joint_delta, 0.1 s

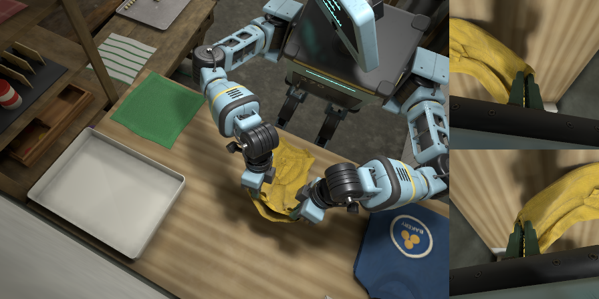R joints 133 19 -86 77 95 -83 -33, 617 -47 194, 20 21 -96, -98 -2 -21, 4. L joints 128 22 -78 78 90 -88 -34, 619 74 194, 20 -21 -96, 98 1 20, 4. Torso joints 339. Base. Camera 922 -24 991, -42 -19 -89, -48 88 4

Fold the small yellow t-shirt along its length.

R513513506533486504519499 L512509505531487501519499 B500500500
